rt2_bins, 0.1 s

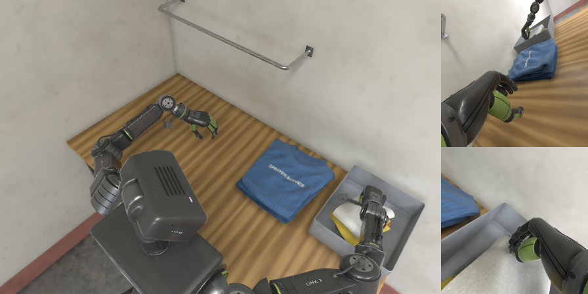R 729 -308 890, 28 8 -96, 95 14 29, 0, tips 16 41 122, 21 55 125, 4 56 125, -12 53 121, -28 56 109. L 518 324 976, 16 -23 -96, -55 78 -28, 40, tips 15 -20 124, 21 -75 125, 4 -75 126, -13 -75 122, -27 -77 109. Base. Camera -87 -292 1924, 48 43 -76, 66 -75 0

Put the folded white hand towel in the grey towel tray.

0 128 128 131 128 128 128 246 128 128 128 128 129 128 128 128 128 128 128 128 128 129 128 128 128 128 128 128 128 148 128 128 128 128 128 128 128 128 128 128 128 128 128 128 128 128 128 128
